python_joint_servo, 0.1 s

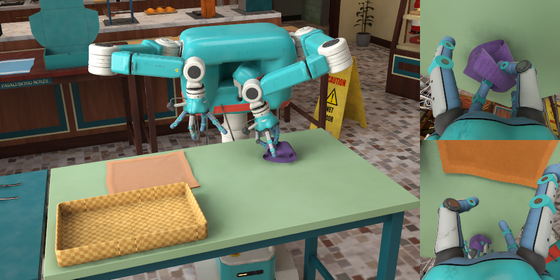R joints 89 66 -77 129 96 -82 -68, 359 -201 892, 0 1 -100, -86 52 1, 54, tips 0 -34 123, 94 0 110, 0 34 123, -94 0 110. L joints 98 21 -94 109 -92 90 -3, 345 68 807, 12 35 -93, -31 -88 -37, 2, tips 0 25 122, 75 0 122, 0 9 118, -75 0 122. Torso joints 357. Base. Camera 1787 -373 1487, -91 13 -40, 16 99 -4
right.servo_j([1.551, 1.144, -1.351, 2.244, 1.678, -1.425, -1.182])
right.gripper.move(0.054)
right.move_thumb(0.000, -0.034, 0.123)
right.move_index(0.094, 0.000, 0.110)
right.move_middle(0.000, 0.034, 0.123)
right.move_ring(-0.094, 0.000, 0.110)
left.servo_j([1.714, 0.375, -1.649, 1.902, -1.614, 1.566, -0.046])
left.gripper.move(0.002)
left.move_thumb(0.000, 0.025, 0.122)
left.move_index(0.075, 0.000, 0.122)
left.move_middle(0.000, 0.009, 0.118)
left.move_ring(-0.075, 0.000, 0.122)
torso.move(0.357)
base.move(0.000, 0.000, 0.000)

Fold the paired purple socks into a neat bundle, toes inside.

right.gripper.move(0.091)
right.move_thumb(0.000, -0.055, 0.123)
right.move_index(0.097, 0.000, 0.109)
right.move_middle(0.000, 0.055, 0.123)
right.move_ring(-0.097, 0.000, 0.109)
left.gripper.move(0.008)
left.move_thumb(0.000, 0.024, 0.121)
left.move_index(0.089, 0.000, 0.114)
left.move_middle(0.000, -0.012, 0.121)
left.move_ring(-0.089, 0.000, 0.114)
